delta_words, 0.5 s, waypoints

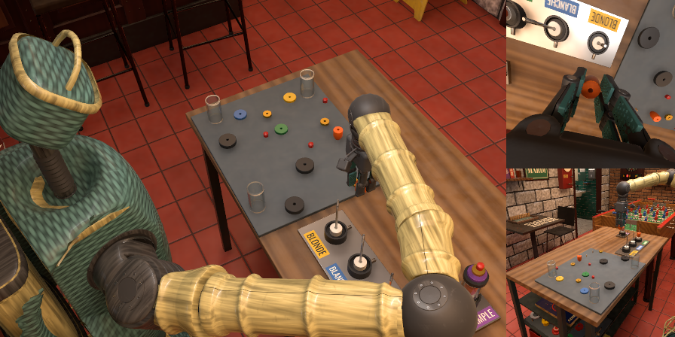R 182 1078 863, 0 100 1, -43 -1 90, 25. Base. Camera 2124, -6 76 65, 100 7 0

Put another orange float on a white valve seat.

R left 6 up 26 near 106 tipnear 1 close 8 B500500500
